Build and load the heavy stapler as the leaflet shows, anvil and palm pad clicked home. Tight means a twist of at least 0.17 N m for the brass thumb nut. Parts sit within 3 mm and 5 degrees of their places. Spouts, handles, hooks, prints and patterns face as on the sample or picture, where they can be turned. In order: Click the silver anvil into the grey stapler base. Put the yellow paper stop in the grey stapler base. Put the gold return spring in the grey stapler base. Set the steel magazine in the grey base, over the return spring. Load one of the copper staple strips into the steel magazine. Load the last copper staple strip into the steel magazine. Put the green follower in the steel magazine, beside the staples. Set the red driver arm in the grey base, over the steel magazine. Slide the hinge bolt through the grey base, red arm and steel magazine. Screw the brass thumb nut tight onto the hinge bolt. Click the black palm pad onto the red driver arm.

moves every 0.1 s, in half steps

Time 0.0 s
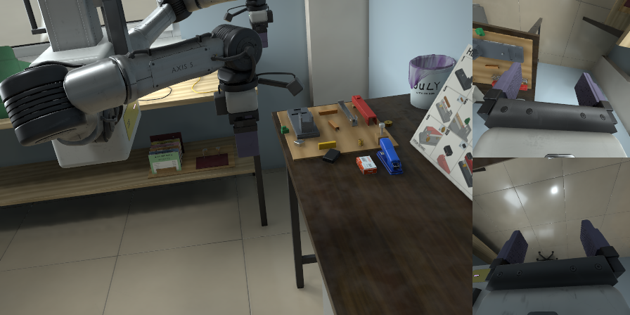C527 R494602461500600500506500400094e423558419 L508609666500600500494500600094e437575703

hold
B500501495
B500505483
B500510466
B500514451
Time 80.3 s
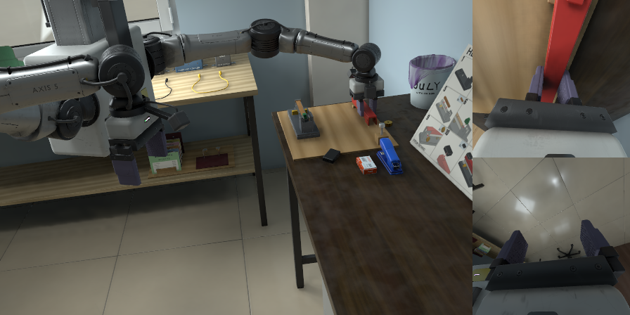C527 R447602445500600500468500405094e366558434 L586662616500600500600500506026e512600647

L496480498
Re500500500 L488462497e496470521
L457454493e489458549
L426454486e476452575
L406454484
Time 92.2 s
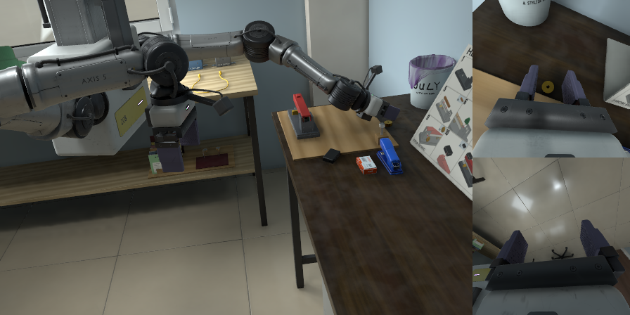C527 R464602453500600500480500402094e385558431 L601656601582550527531500405044e507600637

L500516500
L502528498
L502532498
L500526498500500500460
L500516498500500500460
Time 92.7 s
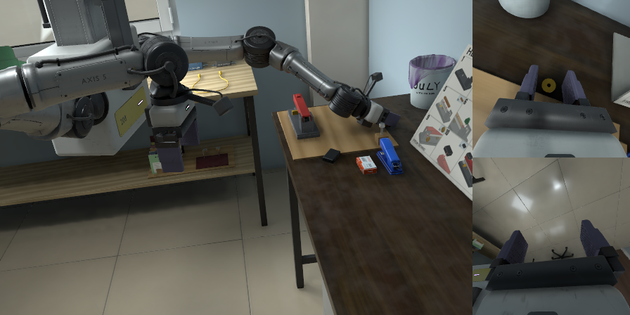C527 R464602453500600500480500402094e385558431 L602662601582550527531500405044e506604636

L500506500500500500460
hold
hold
L500500500500500500463
hold
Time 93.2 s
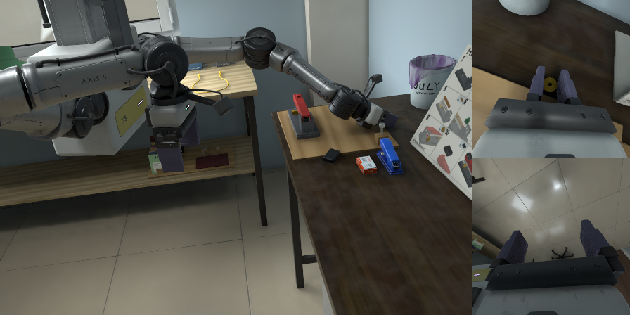C527 R464602453500600500480500402094e385558431 L602663601582550527531500405024e506605635

hold
L500496500
L500484500
L500468500
L496456500498500504500
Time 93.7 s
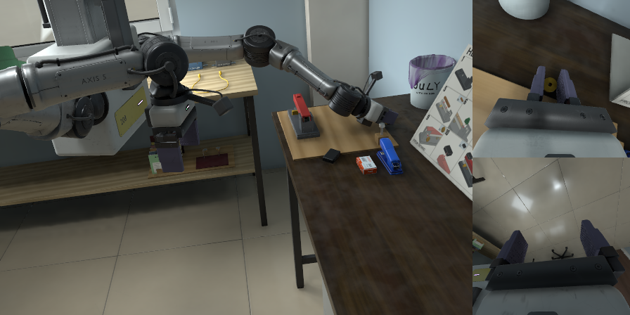C527 R464602453500600500480500402094e385558431 L602659601582550527531500405023e507603636

L488450503496502515500
L471462511491508533500
L453476515485514552500
L443484516483516562500
L439484515481516566500
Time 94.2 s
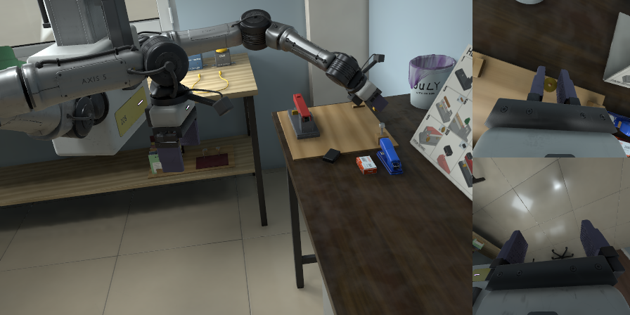C527 R464602453500600500480500402094e385558431 L592650604561578515523500403023e505592649

L437482513479516567500
L435480513479516567500e494492523
L435480513479518567500
L435476515479518567500
L433476515481516566500
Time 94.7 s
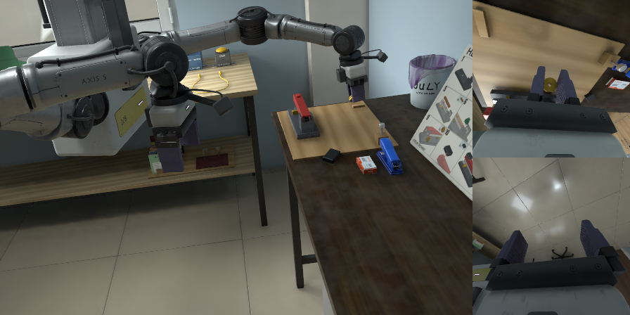C527 R464602453500600500480500402094e385558431 L575644608505600491510491401023e504591655

L435476515483516566500
L441478514484516560500
L451480513485512550500
L465486510490508537500
L477490507495506525500
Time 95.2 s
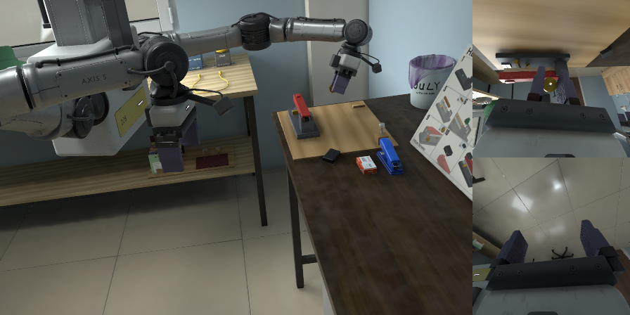C527 R464602453500600500480500402094e385558431 L561638611456588480505480402023e505595650

L488496503497504512500
L496500500
hold
hold
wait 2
R502502496504504498500
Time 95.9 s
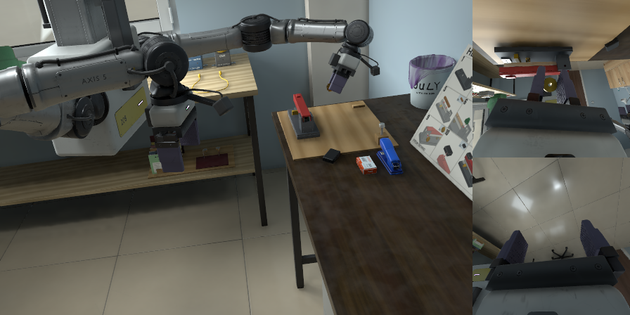C527 R464602453500600500480500402094e385558431 L559638612451585480504479402023e505596649

R503504492508510495500
R505506487509514493500e485518492
R506508483511518491500e483522492
R510510479517522488500e481530490
R512514477521528486500e478542486
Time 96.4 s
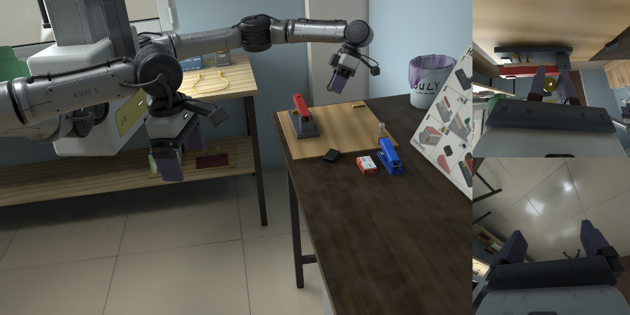C527 R465604449508599510466513407094e381564429 L559638612451585480504479402023e505596649

R515516474522532484500e478550484
R519520474526534483500e480558484
R525524471531536485500e488562485
R531528473535538484500e488572485
R537532474538540484500e495578487
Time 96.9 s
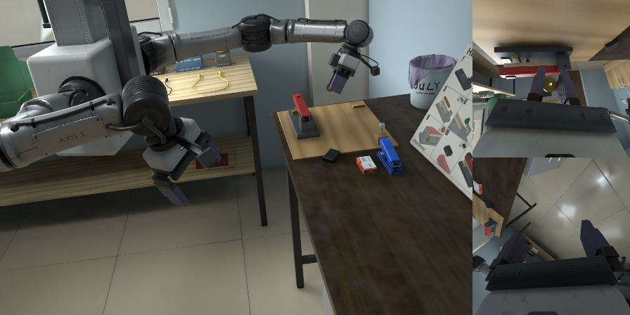C527 R471610442530591530442542430094e377581425 L559638612451585480504479402023e505596649

R546536479543540485500e501586488
R555540484547540487500e515588490
R566540493549540489500e527590493
R577542502551538490500e536588498
R590540512553534492500e551584503 Le502494498
